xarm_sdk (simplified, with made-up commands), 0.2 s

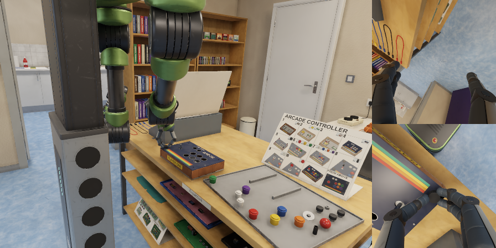R 366 298 875, 0 1 -100, -71 70 1, 14, tips 0 -18 143, 12 14 146, -12 13 145. L 166 595 941, 16 53 -83, -85 -36 -39, 126, tips 0 75 145, 12 -74 147, -12 -74 147. Base. Camera -241 -736 1366, 55 78 -29, 82 -57 4
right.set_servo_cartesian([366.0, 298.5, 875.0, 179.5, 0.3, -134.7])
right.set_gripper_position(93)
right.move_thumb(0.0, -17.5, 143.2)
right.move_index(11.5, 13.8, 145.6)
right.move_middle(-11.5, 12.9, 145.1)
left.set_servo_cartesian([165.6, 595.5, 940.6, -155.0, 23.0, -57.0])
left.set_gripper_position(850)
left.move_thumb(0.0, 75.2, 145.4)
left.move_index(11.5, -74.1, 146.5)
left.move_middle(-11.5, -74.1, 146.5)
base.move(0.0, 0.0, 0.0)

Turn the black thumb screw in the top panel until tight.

right.set_servo_cartesian([366.0, 297.8, 874.9, 179.8, -0.2, -127.5])
right.set_gripper_position(109)
right.move_thumb(0.0, -18.5, 143.1)
right.move_index(11.5, 15.3, 145.6)
right.move_middle(-11.5, 14.4, 145.1)
left.set_servo_cartesian([165.6, 595.7, 940.5, -155.0, 23.0, -57.0])
base.move(-0.1, 0.0, 0.0)
